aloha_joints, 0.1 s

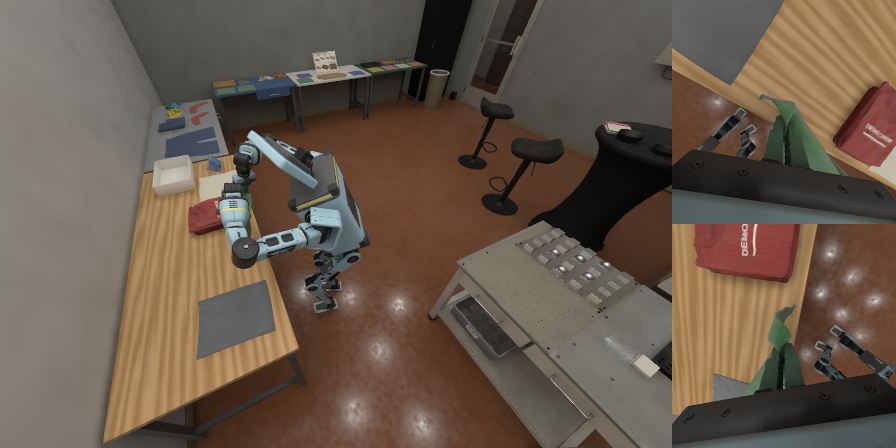R joints 131 34 -84 109 -81 97 -55, 460 -122 332, 20 0 -98, -73 -67 -15, 5. L joints 127 34 -78 111 96 -101 118, 457 129 332, 21 0 -98, 64 -76 13, 5. Torso joints 442. Base. Camera 34 994 1187, -6 -69 -72, -100 9 0
[2.211, 0.601, -1.370, 1.942, 1.676, -1.769, 2.062, 0.05, 2.291, 0.585, -1.470, 1.910, -1.413, 1.695, -0.959, 0.04, 0.442, 0.000, 0.000, 0.000]

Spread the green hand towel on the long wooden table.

[2.213, 0.604, -1.369, 1.947, 1.678, -1.771, 2.069, 0.00, 2.294, 0.584, -1.469, 1.916, -1.412, 1.697, -0.956, 0.00, 0.442, 0.052, -0.017, 0.099]
